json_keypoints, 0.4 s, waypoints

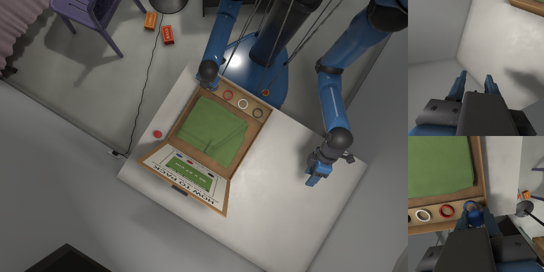R 359 -152 115, 0 0 -100, 0 -100 0, 35. L 512 381 346, 60 19 -78, -75 -22 -63, 44. Base. Camera 632 -10 1445, -4 -2 -100, -52 86 0
{"right": {"points": [358.7, -151.9, 234.8, 358.6, -124.8, 114.8, 358.8, -179.5, 114.9]}, "left": {"points": [440.2, 357.9, 438.9, 488.6, 373.7, 325.6, 536.1, 387.4, 365.7]}, "base": [0.0, 0.0, 0.000]}

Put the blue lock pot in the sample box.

{"right": {"points": [341.2, -133.7, 204.3, 340.7, -107.4, 84.4, 341.0, -159.2, 84.2]}, "left": {"points": [440.2, 357.9, 439.1, 488.5, 373.6, 325.8, 536.1, 387.2, 365.9]}, "base": [0.0, 0.1, 0.000]}
